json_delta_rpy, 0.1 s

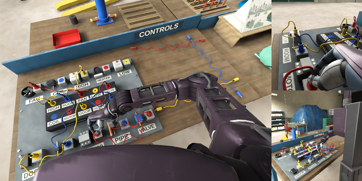R 206 166 79, -58 21 -78, 33 94 1, 0, tips 14 31 104, 14 49 104, 6 38 54, -8 35 48, -18 35 44. Base. Head 0 62. Camera 115 -1 608, 47 0 -88, 0 -100 0

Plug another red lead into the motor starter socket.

{"arm": {"grip": 0.19, "thumb": {"thumb_x": -0.2, "thumb_y": -2.6, "thumb_z": -0.1}, "index": {"index_x": -0.1, "index_y": 2.4, "index_z": 0.2}, "ring": {"ring_x": 0.0, "ring_y": -0.4, "ring_z": 1.9}}}
